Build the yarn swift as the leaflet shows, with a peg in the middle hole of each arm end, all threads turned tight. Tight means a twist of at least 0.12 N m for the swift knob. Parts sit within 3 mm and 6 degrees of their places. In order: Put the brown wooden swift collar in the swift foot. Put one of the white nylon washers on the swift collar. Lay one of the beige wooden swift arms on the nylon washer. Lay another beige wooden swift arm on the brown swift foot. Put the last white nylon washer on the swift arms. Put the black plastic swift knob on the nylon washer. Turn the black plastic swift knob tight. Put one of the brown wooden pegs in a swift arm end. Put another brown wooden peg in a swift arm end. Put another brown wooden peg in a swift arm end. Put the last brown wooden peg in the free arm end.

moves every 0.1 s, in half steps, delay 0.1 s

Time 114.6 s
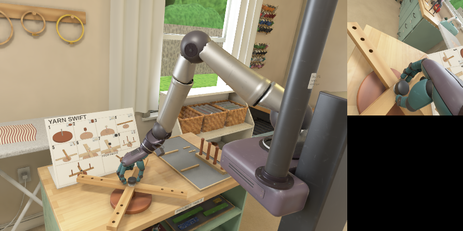C520 R474645463499600501406500466039t515520624i524574625m507573626r490541566l479539559e522512451

R512500501499354496500t500501500
R512500503499352496500
R510500503499352496500
R508500502501352496500
R507498504501358496500
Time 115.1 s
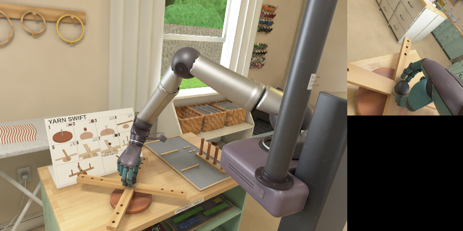C520 R475646462499600500479500402039t515520624i524574625m507573626r490541566l479539559e516526451

R505496503501394498500
hold
hold
R504498501501492498500
hold
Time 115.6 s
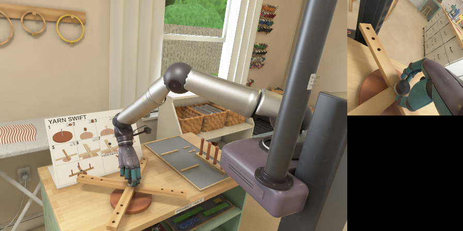C520 R475646463500600500544500410038t515520624i524574625m507573626r490541566l479539559e512536446

hold
hold
Rt500505500i500490500m500494500
hold
Rt500505500i499494500m500494500
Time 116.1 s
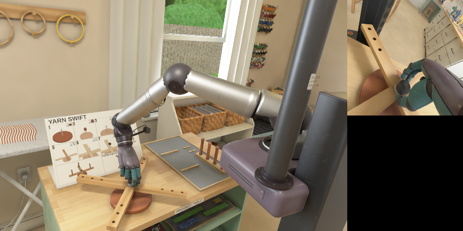C520 R475646463501600500545500411035t515521624i524571626m507572626r490541566l479539559e512536446

Rt500501500m500499500
Rt501510498i499494498m499495498r500500499
Rt502521494i499489497m499491496r500500497l500500498
Rm499490496
Rt502520495i498488497m500490497r500500497l501500497
R502498499499520502500r500500497
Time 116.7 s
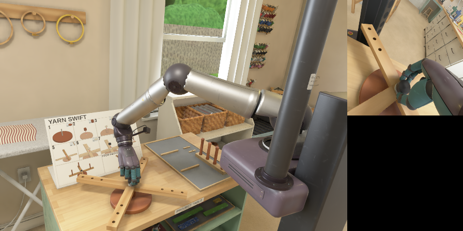C520 R475646463501600500545500411026t515526624i524566626m506567625r490541563l479539557e512536446

R502498499499564502500l501501498
R502498499499606502500t502520494r500500497l500500498
R501498498500634500500
R501498498500644500500r500501497l500500498
R500498500500646500500t502523493i498487496m500490496l500501498
